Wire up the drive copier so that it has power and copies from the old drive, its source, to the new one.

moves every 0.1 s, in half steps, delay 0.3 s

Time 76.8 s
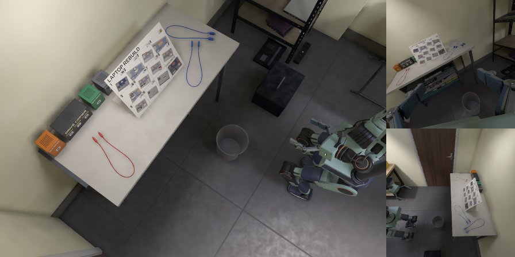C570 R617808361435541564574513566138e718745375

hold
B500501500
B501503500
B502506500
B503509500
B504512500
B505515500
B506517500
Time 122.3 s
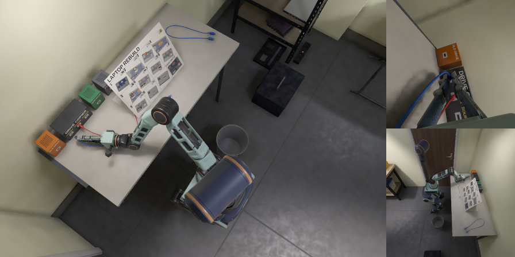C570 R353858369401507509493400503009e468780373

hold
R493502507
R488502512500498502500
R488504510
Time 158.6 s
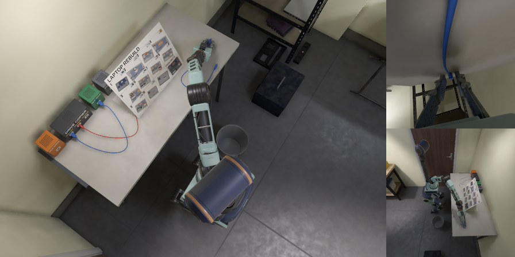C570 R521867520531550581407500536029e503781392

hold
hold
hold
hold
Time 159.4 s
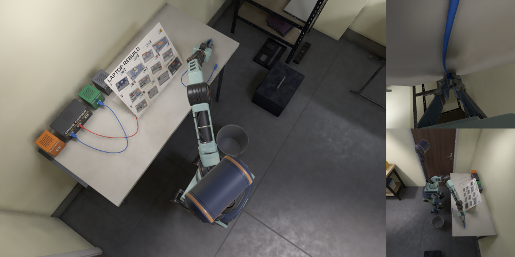C570 R521867520531550581407500536009e503781393

R463442452
R447458434
R437478424
R432494419
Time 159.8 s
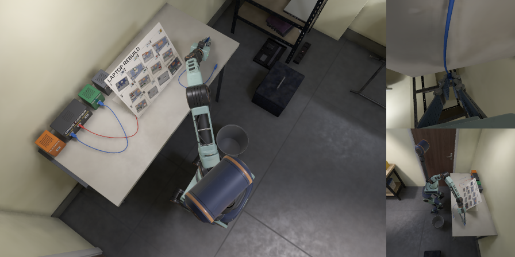C570 R517855514531550581407500536009e502773386

R432502417
R434506419
R436506416
R435506414
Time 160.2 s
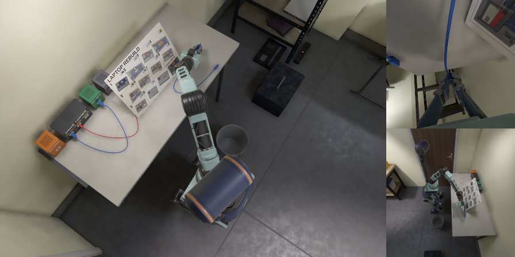C570 R503851498531550581407500536009e498764374

R437504412
R439502412498502502500
R441500413499506504500
R441500411501512508500
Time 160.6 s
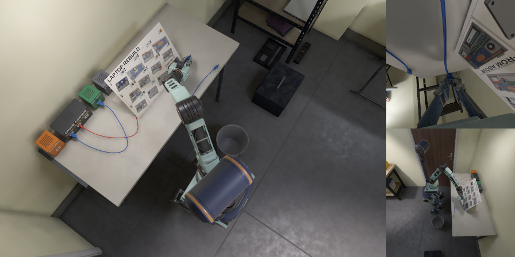C570 R489852479531550581407499536009e494758365

R441502409503518514500
R445502412503522518500e490494477
R446500414504522522500e492494479
R446498414507520525500
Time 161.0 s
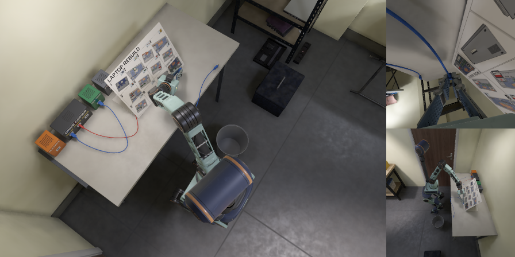C570 R476852459533551580409495541009e492755356

R441500413509518525500
R442500415509516525500
R437500414511512526500
R440498417513510526500
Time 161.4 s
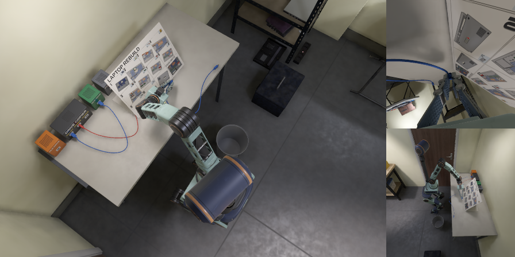C570 R464851441535553577418478553009e490753350

R438498418513506526500
R435500420513502526500
R435500420513498526500
R433500421515494526500
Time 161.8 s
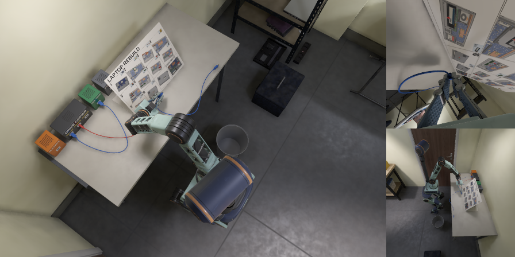C570 R450851422531553579429457557009e486752344

R433498425515490526500
R432500427513486526500
R434500431513484526500
R433500433513482528500
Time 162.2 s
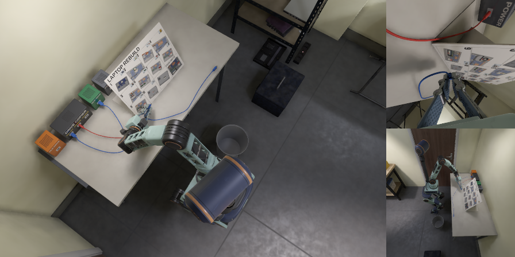C570 R436851404518549585438438549009e483752338

R436500437511480526500
R436500437509476525500
R439498442509474525500
R441500444509472525500
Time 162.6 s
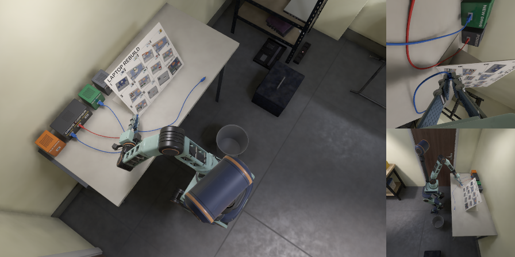C570 R421851389498542591448422535009e478753332

R441500446506470523500
R442500448504470522500
R444500451502470522500
R447500453502468520500
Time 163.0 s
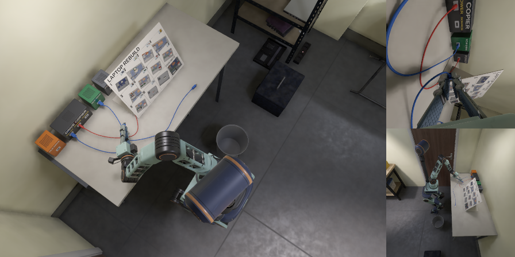C570 R407851376473533590458411519009e474755328

R451500456501468518500
R452500458501466518500
R450500460499466516500e488508512
R452500460499466514500
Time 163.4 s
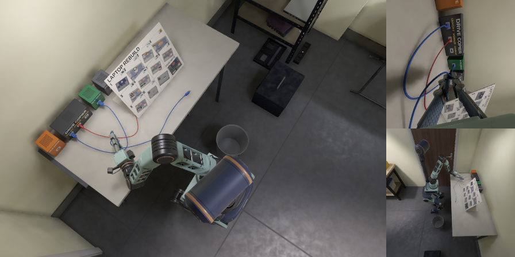C570 R395850365448525581469405509009e471757325

R452500462499466514500
R453498466496464513500
R453500468496464511500
R453500468496464511500
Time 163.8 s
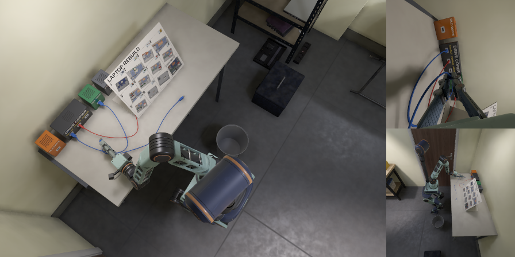C570 R383850355424516563481402502009e468759328

R451500468496464511500
R446500471494464509500
R436500473493462507500
R423500478495464505500
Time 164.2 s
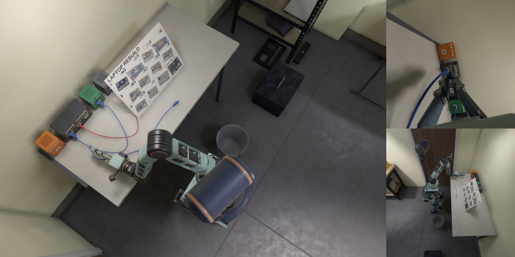C570 R374850349410511543488401501009e466761331

R412508488496470503500
R405518501498478502500
R410528517498488500500
R428534527
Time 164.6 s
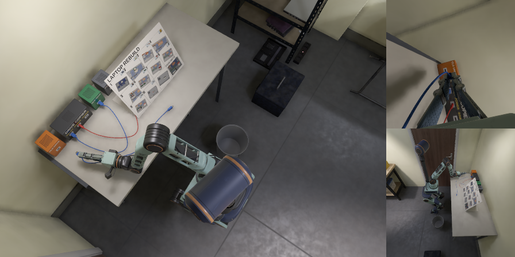C570 R359850344402507517493400503009e463765338

R447530530500498500500
R464524527
R479514518
R489504508
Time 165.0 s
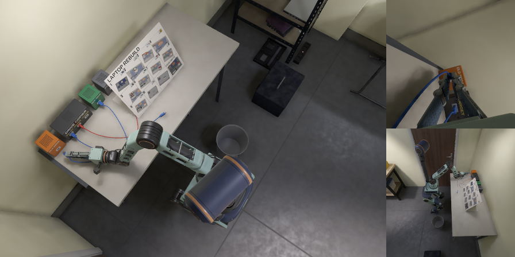C570 R341857347401507509493400503009e455775345

hold
R500500500
hold
R496502501
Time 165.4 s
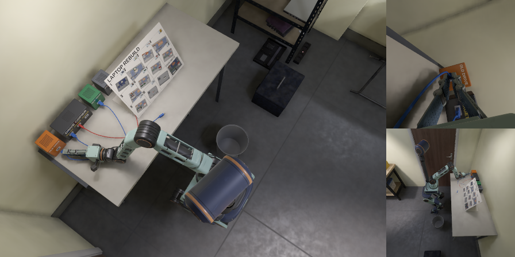C570 R337859350401507508493400503009e451779347

R489504504
R485504507
R487504508
R491504508
R491504506
